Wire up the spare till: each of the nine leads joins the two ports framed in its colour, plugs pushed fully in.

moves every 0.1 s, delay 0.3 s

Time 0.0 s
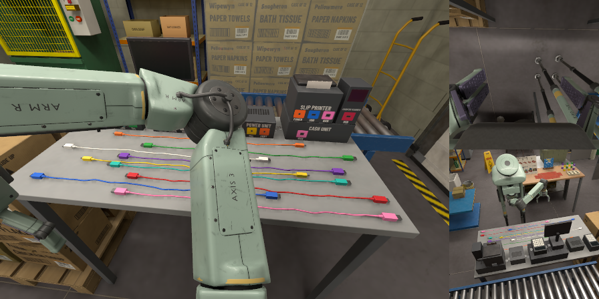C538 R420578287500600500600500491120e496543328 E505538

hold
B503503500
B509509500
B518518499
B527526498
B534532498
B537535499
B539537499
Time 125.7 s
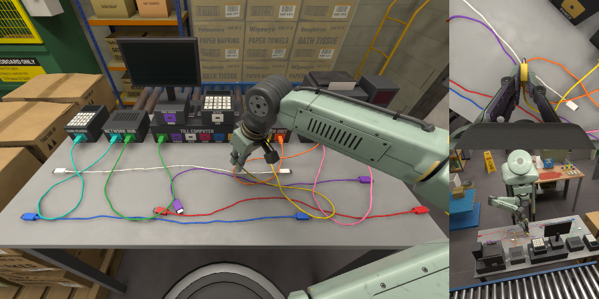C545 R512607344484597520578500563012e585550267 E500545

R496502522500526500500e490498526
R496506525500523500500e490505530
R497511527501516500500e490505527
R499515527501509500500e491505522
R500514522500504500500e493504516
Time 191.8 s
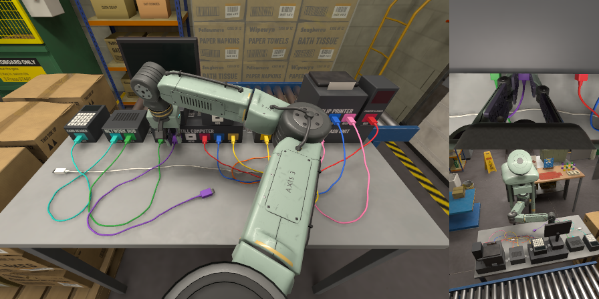C545 R456613376500597525600500500020e540566329 E500545

R501500499
hold
R500499499500500500500
hold
R500499499500500500510
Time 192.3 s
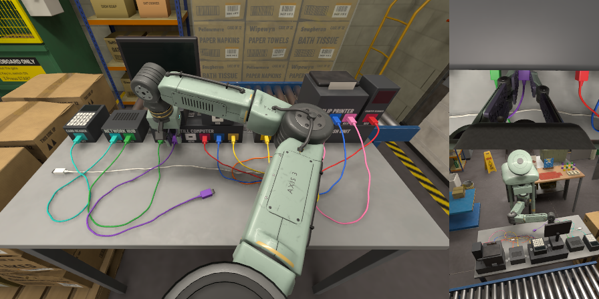C545 R457613375499596527600501501020e541566328 E500545

hold
hold
hold
R500499499
R500492496
R500485491e502489497
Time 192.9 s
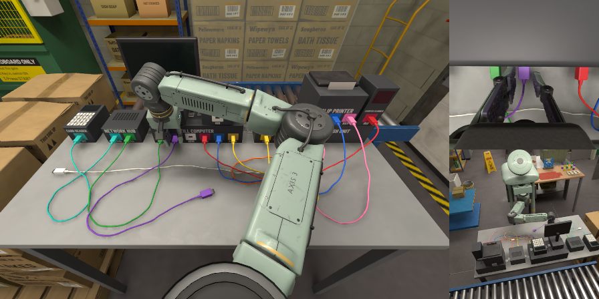C545 R457613375499596527600501501030e541566328 E500545

R499482481
R497483474499498500512
R487487477500493500500
R476491484500488499500
R463494487499481499500e477496510
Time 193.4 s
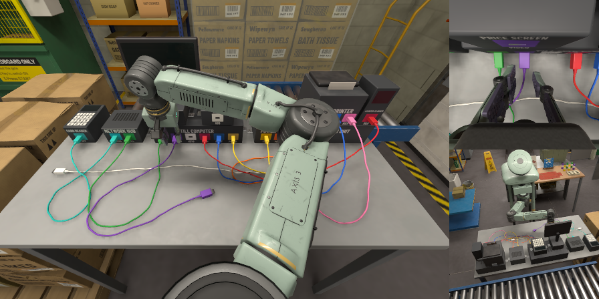C545 R456608370499596527600501501030e542563327 E500545

R455495489499476500500e472499512
R451497490500474500500e468502513
R449499490500473500500e467503512
R449500490500472500500e464505511
R449501490500472501500e463507510
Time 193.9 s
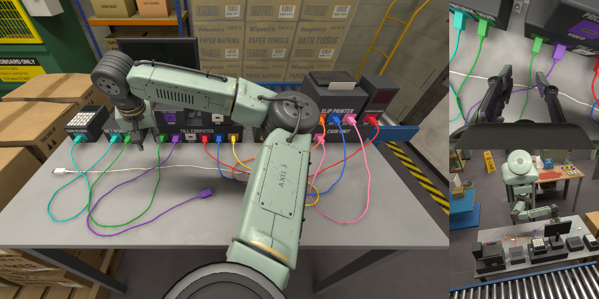C545 R439602360491597525594500533042e533561330 E500545

R449501490500473501500e462506508
R449501490500473500500e460505506
R449501489501473500500e458505504
R448501489501473501500e458505502
R450500490500473501500e456506500
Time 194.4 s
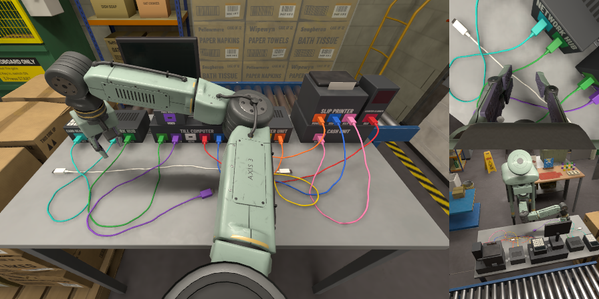C545 R411602355481597517566500575042e513563336 E500545

R451500490500473501500e455505497
R454501490501475501500e457505495
R460501492501478501500e462502493
R472500494500485500500
R482500496500490500500
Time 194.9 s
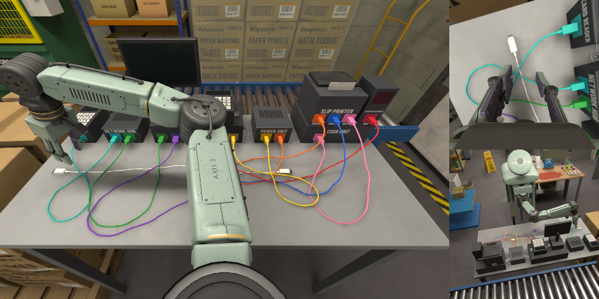C545 R386603350475597506525500597042e489566336 E500545

R492499499
hold
hold
hold
R499510501500500501485
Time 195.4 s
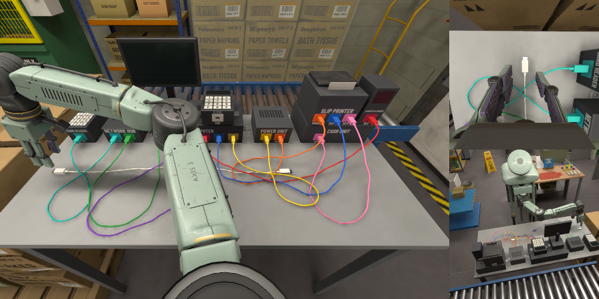C545 R372603346474597500500500600042e474566333 E500545

R498520501500499500500
R498525501500499500500
R498524501
R499521501
R499516501
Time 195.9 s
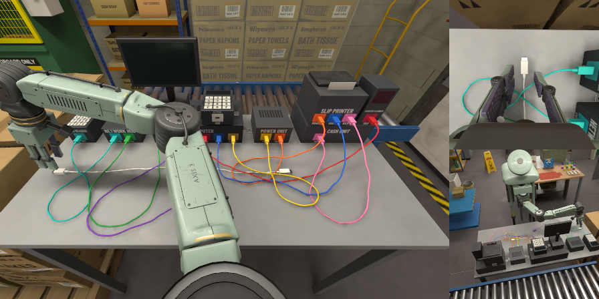C545 R372608347474597500499500600032e475569333 E500545

R500514500e502504501
R501511500500500500473
R500506500
hold
hold
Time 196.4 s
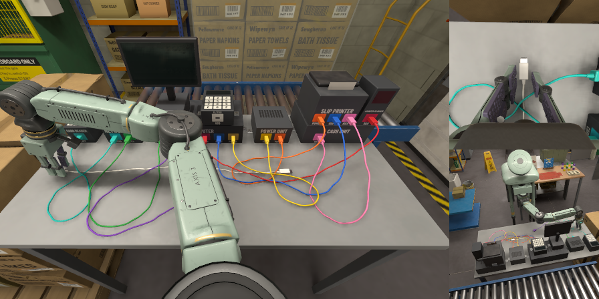C545 R371618347474597500499500600027e475574334 E500545

hold
hold
hold
hold
R500498500
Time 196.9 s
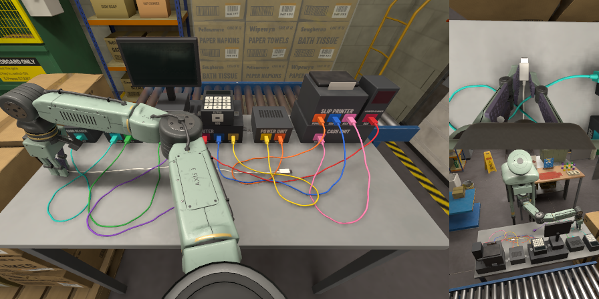C545 R371619347474596500499500600016e476575334 E500545

R500490499
R499480496
R495472487500500501500
R492467477500500503500e497482497
R487464466500500505500
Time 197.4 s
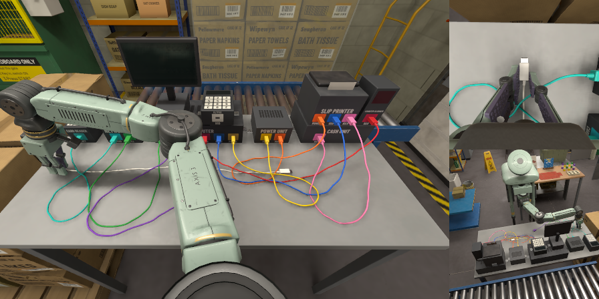C545 R371618347474596499499500600016e476574334 E500545

R484460457500501506500
R482459452500501506500
R482460452500501505500e486479491
R482460453499501506500e485478490
R483461453500501506500e485480489
